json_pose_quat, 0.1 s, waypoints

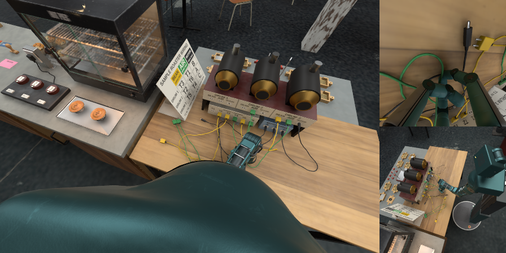R 444 -104 11, 15 38 -91, 33 85 41, 13, tips 0 29 106, 8 4 149, -5 3 148. Base. Head 19 60. Camera 92 23 851, 47 16 -87, 33 -94 0
{"arm": {"position": [0.444, -0.104, 0.011], "rotation": [0.039, 0.182, 0.961, 0.206], "gripper": 0.013, "thumb": [0.000, 0.029, 0.106], "index": [0.008, 0.004, 0.149], "middle": [-0.005, 0.003, 0.148]}, "base": [0.000, 0.000, 0.000], "head": [0.334, 1.052]}

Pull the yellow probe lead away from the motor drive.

{"arm": {"position": [0.446, -0.101, 0.016], "rotation": [0.039, 0.182, 0.961, 0.205], "gripper": 0.000, "thumb": [0.000, 0.029, 0.104], "index": [0.003, 0.002, 0.147], "middle": [-0.001, 0.001, 0.146]}}
